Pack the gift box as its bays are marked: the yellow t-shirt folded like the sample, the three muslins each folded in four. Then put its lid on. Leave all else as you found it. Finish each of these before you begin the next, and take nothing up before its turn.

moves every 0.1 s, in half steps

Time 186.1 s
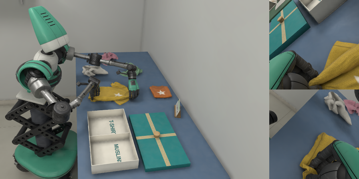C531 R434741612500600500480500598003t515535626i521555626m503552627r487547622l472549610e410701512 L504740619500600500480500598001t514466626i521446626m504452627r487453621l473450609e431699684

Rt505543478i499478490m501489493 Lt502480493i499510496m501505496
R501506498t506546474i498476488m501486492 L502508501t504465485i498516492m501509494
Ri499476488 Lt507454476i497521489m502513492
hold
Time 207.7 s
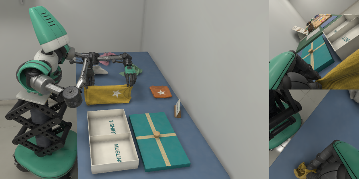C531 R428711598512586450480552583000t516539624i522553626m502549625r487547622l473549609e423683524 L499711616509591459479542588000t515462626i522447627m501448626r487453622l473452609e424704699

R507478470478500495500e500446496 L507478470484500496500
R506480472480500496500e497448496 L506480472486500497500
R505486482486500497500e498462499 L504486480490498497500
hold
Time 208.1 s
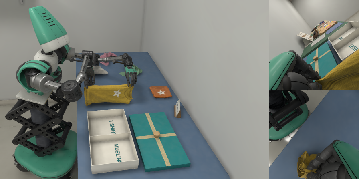C531 R429708593514579440481562576000t516539624i522553626m502549625r487547622l473549609e423672523 L500707611511587451479550584000t515462626i522447627m501448626r487453622l473452609e425705696

R498500499
hold
hold
hold
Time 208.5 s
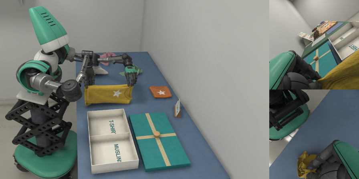C531 R429708593514579440481562576000t516539624i522553626m502549625r487547622l473549609e423672524 L500708611512587451479550584000t515462626i522447627m501448626r487453622l473452609e425705696

hold
hold
hold
hold
hold
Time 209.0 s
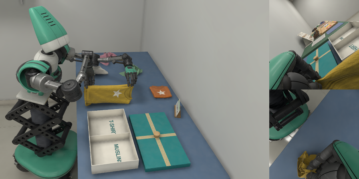C531 R429708593514579440481562576000t516539624i522553626m502549625r487547622l473549609e423672524 L500708611512587451479550584000t515462626i522447627m501448626r487453622l473452609e425705696

R497506505 L499506506
R495512509498500499500e502490508 L497510510500502500500
R495516513496500498500e504480514 L496514512
R494514515496500495500e505480512 L496512512
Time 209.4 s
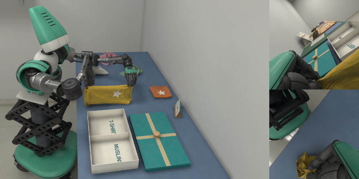C531 R428710595515577438482563575000t516539624i522553626m502549625r487547622l473549609e424670525 L500710613511587451480550584000t515462626i522447627m501448626r487453622l473452609e424706697

R494518515495500497500 L494518515
R493520517 L495520518
R494522520496500500500 L496522520
R494522520 L496522520
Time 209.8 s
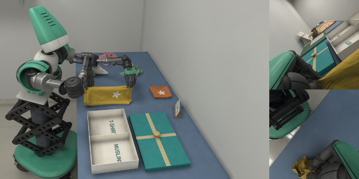C531 R427714598515576436482565574000t516539624i522553626m502549625r487547622l473549609e426670529 L499713616511587451480550584000t515462626i522447627m501448626r487453622l473452609e422709699

R494522520496500498500 L494522520
R494522520496500498500 L494522520
R494524520496500498500 L495522518
R494524520 L495522518
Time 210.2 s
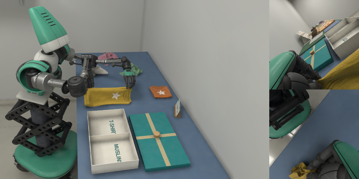C531 R426719602516573434483568571000t516539624i522553626m502549625r487547622l473549609e428672534 L498719620511587451480550584000t515462626i522447627m501448626r487453622l473452609e420711701

R494522520496500498500 L494520520
R494522520 L494522520
R494522520496500500500 L494522520
R494522520 L495522518
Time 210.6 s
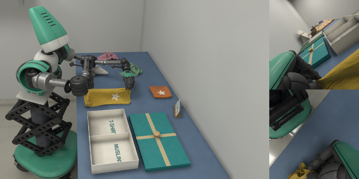C531 R425724606516572432483570570000t516539624i522553626m502549624r487547622l473549609e430673539 L497723624511587451480550584000t515462626i522447627m501448626r487453622l473452609e417713704

R495522518498500499500 L497520519
R495522518498500499500 L497522519
R495522518 L494522520
R494522520498500499500 L495522518
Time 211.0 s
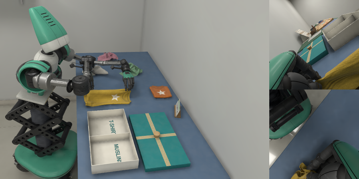C531 R425728610517571431484571569000t516539624i522553626m502549624r487547622l473549609e431675544 L496728628511587451480550584000t515462626i522447627m501448626r487453622l473452609e415715705

R494520520498500499500 L495520518
R494520520498500499500 L494522520
R495520522e504502522 L492520523
R494522524503500499500 L491522525
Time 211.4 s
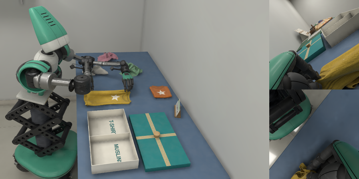C531 R424733614517570431484571568000t516539624i522553626m502549624r487547622l473549609e432677549 L495732632511587451480550584000t515462626i522447627m501448626r487453622l473452609e412717707

R495520527506500501500 L493520526
R493520526506500501500 L492520528
R493514526510500503500 L493516526503500499500
R494510524512500502500 L494510524504500500500
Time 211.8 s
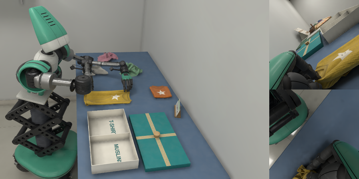C531 R422736620516574435483567572000t516539624i522553626m502549624r487547622l473549609e433679552 L493736637511587452480549585000t515462626i522447627m501448626r487453622l473452609e409718710

R493506521514500503500 L495508522506500501500e494492515
R492506519514500503500 L495508522e496490516
R495504513 L497506514504500502500e497494510
hold
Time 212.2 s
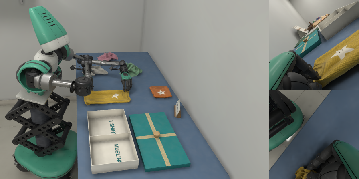C531 R421738623515579440482562577000t516539624i522553626m502549624r487547622l473549609e432681551 L493737641510589455480546586000t515462626i522447627m501448626r487453622l473452609e408717712

L500498500
hold
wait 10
R499500502 L499500502
R498500504t504534482i497479490m503494496r500503500l499503501 L500500504t505461480i497522490m504510495r500497500l499497500
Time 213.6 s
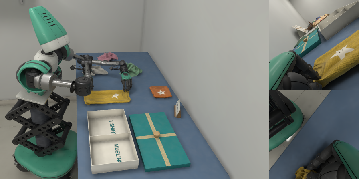C531 R421738623515579440482561577000t516539624i522553626m502549624r487547622l473549609e433681551 L493737641510589455480546586000t515462626i522447627m501448626r487453622l473451609e408716712

R498500504t501513494i499498498m502505499r500508500l498510501 L499500506t502484493i498503498m503499498r500492500l498490501
R497500505t499491499i499512499m500514500r499518500l499518501 L499498506t500508498i499489499m501488499r499482500l498477501
R497498505t499485500i499516500m500517500r500520501l500519499 L498498504t500515499i500491498m500487499r500481500l500482500
R497498505t499481501i499516499m501517501r501513500l501513499 L498496504t499518499i500485498m500485499l501490499
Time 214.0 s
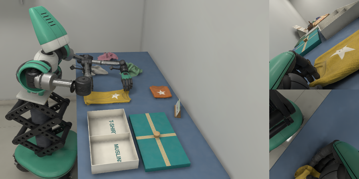C531 R421738624515579440482562577019t515530624i521565626m503564624r487566622l472568610e433681552 L493737642510589455479546586018t515470624i521438625m504436625r487435622l471432610e408716713

R500496504t500489501i500508500m501509501r501506499 Lt499511500i500490499m501492500l502496499
Rt500497500i500501499m500503500 L498496504t500503500i500495500m500497500
R499496502t500501500m500499500 Li500500501r500499500
R499494502r500501500 L499496502
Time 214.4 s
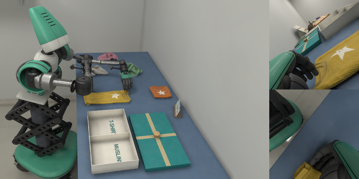C531 R421737625515579440482562577030t515524624i521569625m504569625r487569621l472571609e433681553 L492737643510589455479546586031t515476624i521431625m504430625r487431622l473429610e408716713

Lm500501500
hold
hold
R498482504510500503500t500496500i500504500m500504500r500504500l500504500 L497482505504500500500t500503501i500497500m500496501r500497500l500496500
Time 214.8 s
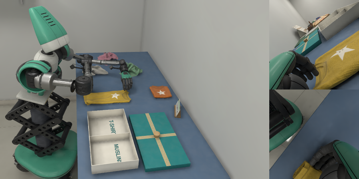C531 R421737625515579440482562577029t515525624i521569625m504569625r487569621l472571609e433681553 L492736643510589455479546586030t515476624i521431626m504431625r487430622l473429610e408716713

R497466510518500505500t500491500i500509500m500509500r500510500l500510500 L497466510509500500500t500509501i500491500m500491501r500491500l500490500
R496456512522500505500t500490500i500510500m500510500r500510500 L497454514512500502500t500509500i500490500m500490500r500490500l500490500
R497456510522500505500l500507500 L496456512512500502500
R497456510524500506500 L498456512512500502500
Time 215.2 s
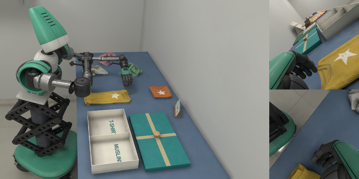C531 R420728628512588454480548586049t515515624i521579625m504579625r487580621l472581609e432681548 L492728646509592462479539590049t515485624i521421626m504421625r487421622l473419610e409712715

R500458504522502505500 L496458512512498502500
R515460485520510504500e489496449 L495460504513488505500
R532462461520518501500e480494423 L493464496514476508500
R544464447521524500500 L491466491513470509500
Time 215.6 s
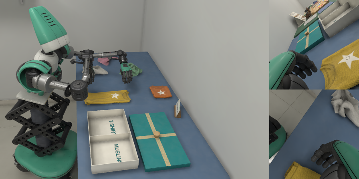C531 R424721624506594467487534593050t515514624i521580625m504580625r487580621l472582609e430680538 L491721647509596472468529590049t515485624i521421626m504421625r487420622l473419610e410707718

R544466442521526500500 L492466489513468509500
R544464442519526499500 L492466489513468509500
R544464442519526499500 L493466492513468509500
R543464444519526499500 L493466492515470510500
